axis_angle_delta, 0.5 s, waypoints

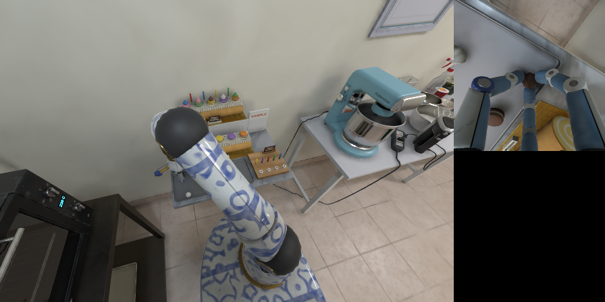R 472 232 20, -1 0 -100, 100 0 -1, 18, tips 0 -17 147, 15 9 146, -15 9 146. Base. Head -14 51. Camera 14 133 723, 61 -16 -78, -25 -97 0

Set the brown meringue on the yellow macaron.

position: 3.5 -9.8 8.6; rotation: 0.01 0.01 1.00 32.0; gripper: 0.4; thumb: 0.0 0.4 -0.2; index: -0.5 -0.3 -0.2; middle: 0.5 -0.3 -0.2
head: 0.2 -0.1
